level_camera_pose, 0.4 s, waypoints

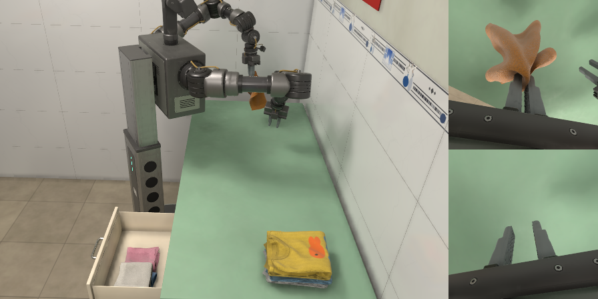R 275 907 1705, 0 95 31, 95 9 -29, 29. L 165 748 1918, 8 99 -9, 43 -12 -89, 6. Base. Camera 1838, 2 53 85, 100 -3 0
R569727676500595531595509471029 L541687729508599491543488411006 B500500500

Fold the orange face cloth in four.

R566724681497587550598513483029 L542685729509599493569489428000
